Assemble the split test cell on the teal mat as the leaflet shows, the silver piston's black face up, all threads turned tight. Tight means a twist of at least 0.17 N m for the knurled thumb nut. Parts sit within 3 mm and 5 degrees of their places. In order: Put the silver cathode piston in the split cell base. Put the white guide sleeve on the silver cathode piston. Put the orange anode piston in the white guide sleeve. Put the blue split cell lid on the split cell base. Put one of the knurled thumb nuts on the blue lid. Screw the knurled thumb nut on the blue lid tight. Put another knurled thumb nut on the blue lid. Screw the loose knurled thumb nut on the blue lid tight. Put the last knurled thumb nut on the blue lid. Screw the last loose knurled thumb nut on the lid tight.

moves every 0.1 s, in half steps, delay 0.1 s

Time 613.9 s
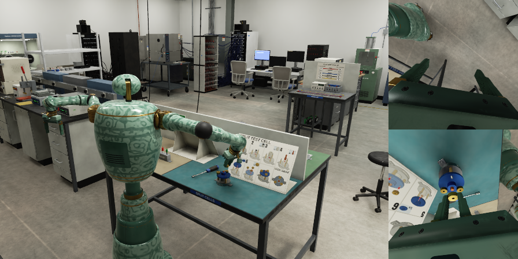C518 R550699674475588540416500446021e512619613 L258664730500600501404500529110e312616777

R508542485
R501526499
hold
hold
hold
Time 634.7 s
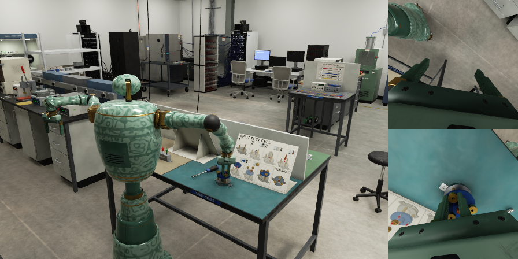C518 R549715676500600500400500494022e523614626 L258664730500600501404500529110e312616777

R500500500501560499490
R500500500500524500490
R500500500500504500490
R500500500500500500490
hold
hold
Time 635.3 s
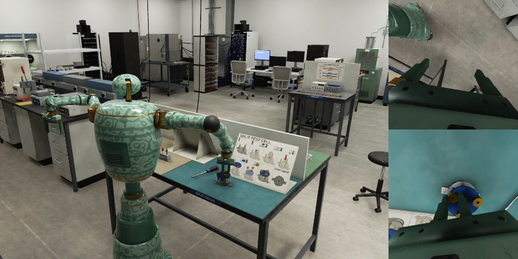C518 R549715676500600500404500528023e523614626 L258664730500600501404500529110e312616777

R500500500500500500510
R500500500500500500509
hold
hold
R500490500
R500474500
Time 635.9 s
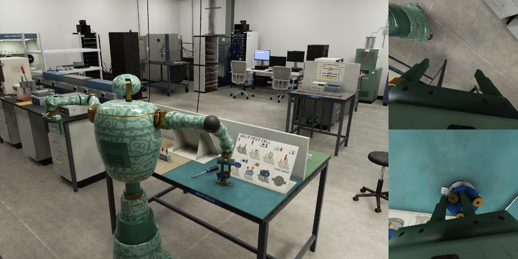C518 R549715676500600500404500528032e523614626 L258664730500600501404500529110e312616777

R499458499e483490478
R500446497
R494438487
R484432466
R475426450
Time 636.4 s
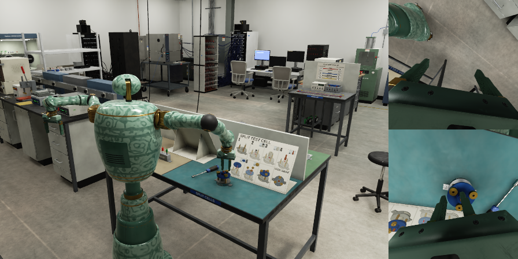C518 R548704675500600500404500528032e518611621 L258664730500600501404500529110e312616777

R471424440e432458448
R470428439e428460452
R472436444e430462460
R479448455e444468472
R484460466
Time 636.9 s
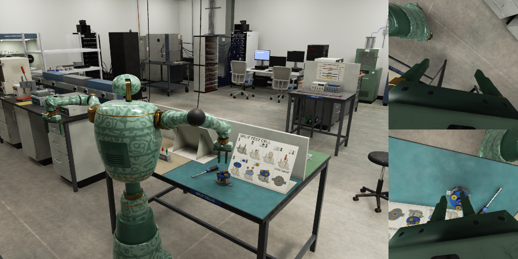C518 R541686660501600501404501528032e501600608 L258664730500600501404500529110e312616777

R489476478
R496490490
hold
hold
hold
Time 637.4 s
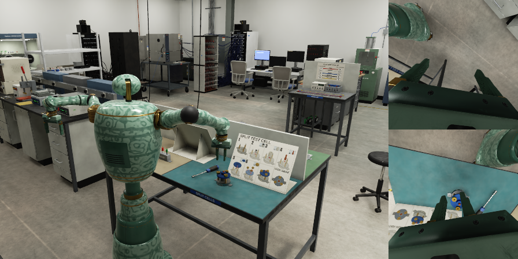C518 R539680655500600500404500528032e494596606 L258664730500600501404500529110e312616777

hold
hold
hold
hold
hold
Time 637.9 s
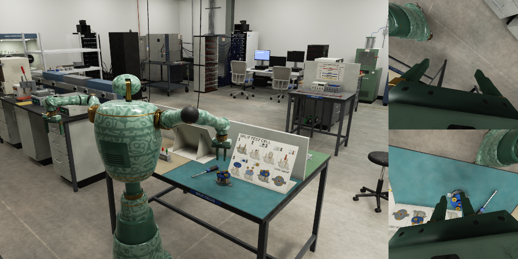C518 R539680655500600500404500528032e495596606 L258664730500600501404500529110e312616777

hold
hold
hold
hold
hold
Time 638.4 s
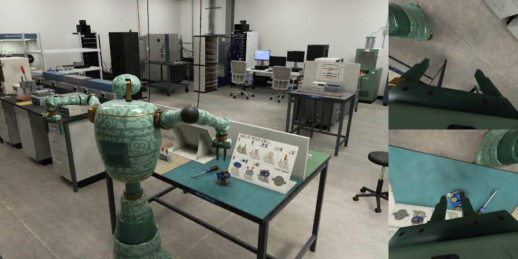C518 R539680655500600500404500528032e495596606 L258664730500600501404500529110e312616777

done
